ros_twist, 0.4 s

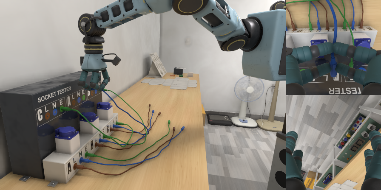R 345 -249 358, 0 0 -100, 0 100 0, 112, tips 19 -66 131, 19 66 131, -19 66 131, -19 -66 131. L 136 704 240, 0 1 -100, -85 53 0, 0, tips 19 5 108, 19 -7 108, -19 -10 107, -19 11 107. Base. Camera -565 738 416, 93 -27 -26, -27 -96 0

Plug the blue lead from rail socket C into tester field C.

right_twist: {linear: {x: 0.006, y: -0.007, z: -0.003}, angular: {x: 0.00, y: 0.01, z: 0.00}}
right_gripper: {position: 0.112}
right_thumb: {thumb_x: 0.000, thumb_y: 0.000, thumb_z: 0.000}
right_index: {index_x: 0.000, index_y: 0.000, index_z: 0.000}
right_middle: {middle_x: 0.000, middle_y: 0.000, middle_z: 0.000}
right_ring: {ring_x: 0.000, ring_y: 0.000, ring_z: 0.000}
left_twist: {linear: {x: 0.005, y: -0.007, z: 0.004}, angular: {x: 0.01, y: 0.01, z: 0.00}}
left_gripper: {position: 0.000}
left_thumb: {thumb_x: 0.000, thumb_y: 0.000, thumb_z: 0.000}
left_index: {index_x: 0.000, index_y: 0.000, index_z: 0.000}
left_middle: {middle_x: 0.000, middle_y: 0.000, middle_z: 0.000}
left_ring: {ring_x: 0.000, ring_y: 0.000, ring_z: 0.000}
cmd_vel: {linear: {x: -0.036, y: 0.028}, angular: {z: 0.000}}
